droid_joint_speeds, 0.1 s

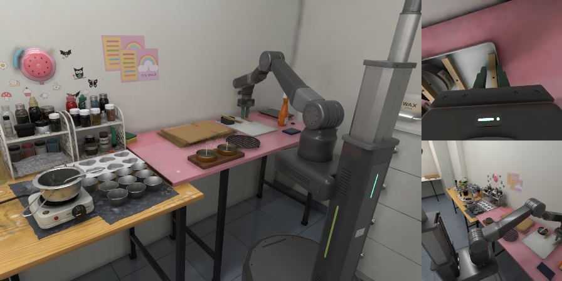R joints 3 73 36 0 71 -8, 780 -109 804, 0 -1 -100, 8 -100 1, 23. Torso joints 440. Base. Camera -686 882 1292, 83 -42 -36, -44 -90 5

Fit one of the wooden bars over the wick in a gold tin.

[0.00, -0.01, 0.02, -0.01, 0.00, 0.01, 0.86, 0.000, 0.000, 0.000, 0.00]
